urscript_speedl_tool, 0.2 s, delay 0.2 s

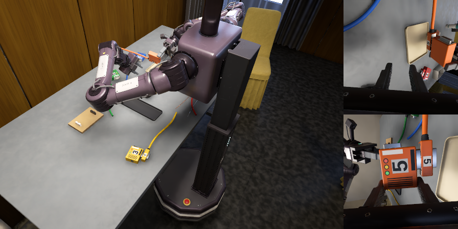R -28 800 1248, -56 39 -73, 9 90 42, 59. L -146 809 1137, 44 73 52, 53 -68 50, 33. Base. Camera 930, 4 71 70, 100 -6 0

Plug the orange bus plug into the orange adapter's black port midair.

speedl(in_tool([0.071, 0.176, -0.155, -0.73, -0.48, -0.56]), a=5) # right
rq_move(140) # right
speedl(in_tool([-0.001, -0.022, -0.030, 0.67, 0.04, 0.02]), a=5) # left
rq_move(178) # left
set_base([0.000, 0.000, 0.00])
